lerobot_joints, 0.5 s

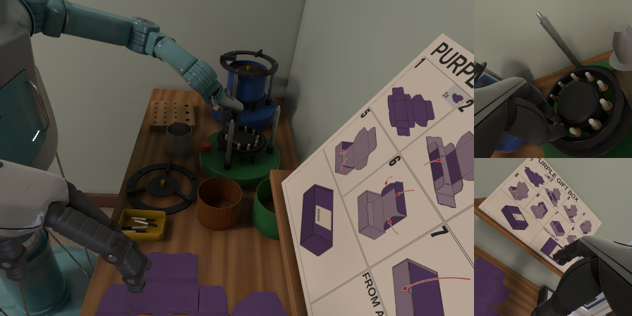R joints 105 77 -64 107 -105 74 -151, 523 -408 445, 29 0 -96, 96 0 29, 96, tips 15 -12 123, 21 106 124, 4 106 125. L joints 72 41 -74 89 35 -89 91, 588 303 118, -1 0 -100, -71 -71 1, 0, tips 15 -37 125, 16 -57 126, 7 -44 68. Torso joints 307. Base. Camera 654 -555 710, -3 78 -63, 99 12 10
{"right_j1.pos": 104.8, "right_j2.pos": 77.1, "right_j3.pos": -63.9, "right_j4.pos": 106.5, "right_j5.pos": -104.9, "right_j6.pos": 74.1, "right_j7.pos": -150.8, "right_grip.pos": 100, "right_thumb_x.pos": 15.0, "right_thumb_y.pos": -12.0, "right_thumb_z.pos": 123.1, "right_index_x.pos": 21.2, "right_index_y.pos": 105.6, "right_index_z.pos": 124.3, "right_middle_x.pos": 4.1, "right_middle_y.pos": 106.3, "right_middle_z.pos": 125.3, "left_j1.pos": 72.3, "left_j2.pos": 41.4, "left_j3.pos": -74.2, "left_j4.pos": 89.2, "left_j5.pos": 35.0, "left_j6.pos": -89.2, "left_j7.pos": 91.3, "left_grip.pos": 0, "left_thumb_x.pos": 15.5, "left_thumb_y.pos": -37.5, "left_thumb_z.pos": 124.6, "left_index_x.pos": 16.0, "left_index_y.pos": -57.0, "left_index_z.pos": 126.1, "left_middle_x.pos": 6.6, "left_middle_y.pos": -43.7, "left_middle_z.pos": 67.5, "t1.pos": 307.2, "forward.pos": 0.0, "left.pos": 0.0, "turn_left.pos": 0.0}

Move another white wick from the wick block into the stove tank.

{"right_j1.pos": 104.8, "right_j2.pos": 77.1, "right_j3.pos": -63.9, "right_j4.pos": 106.6, "right_j5.pos": -104.9, "right_j6.pos": 74.1, "right_j7.pos": -150.8, "right_grip.pos": 100, "right_thumb_x.pos": 15.0, "right_thumb_y.pos": -12.0, "right_thumb_z.pos": 123.1, "right_index_x.pos": 21.2, "right_index_y.pos": 105.6, "right_index_z.pos": 124.3, "right_middle_x.pos": 4.0, "right_middle_y.pos": 106.3, "right_middle_z.pos": 125.3, "left_j1.pos": 72.3, "left_j2.pos": 41.5, "left_j3.pos": -74.3, "left_j4.pos": 89.2, "left_j5.pos": 35.0, "left_j6.pos": -89.2, "left_j7.pos": 91.3, "left_grip.pos": 10, "left_thumb_x.pos": 15.6, "left_thumb_y.pos": -28.5, "left_thumb_z.pos": 124.3, "left_index_x.pos": 15.1, "left_index_y.pos": -63.6, "left_index_z.pos": 125.1, "left_middle_x.pos": 6.6, "left_middle_y.pos": -42.7, "left_middle_z.pos": 71.8, "t1.pos": 307.2, "forward.pos": -0.1, "left.pos": 0.1, "turn_left.pos": 0.0}
